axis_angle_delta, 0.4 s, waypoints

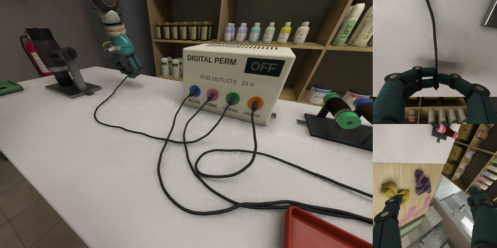R 452 -339 280, 70 -15 -70, 67 49 56, 126, tips 0 -75 146, 12 74 147, -12 74 147. L 427 605 39, 17 16 -97, -34 94 10, 3, tips 0 13 129, 12 -7 130, -12 -8 131. Base. Head 43 35. Camera 172 60 195, 60 56 -58, 68 -73 0

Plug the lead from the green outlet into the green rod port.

right position: 0.0 0.0 0.0
left position: -7.4 -14.4 3.1; rotation: 0.41 -0.87 -0.25 9.3; gripper: 0.0; thumb: 0.0 -1.5 -1.0; index: 0.0 1.2 -0.7; middle: 0.0 1.3 -0.7
base: 0.0 0.0 0.0
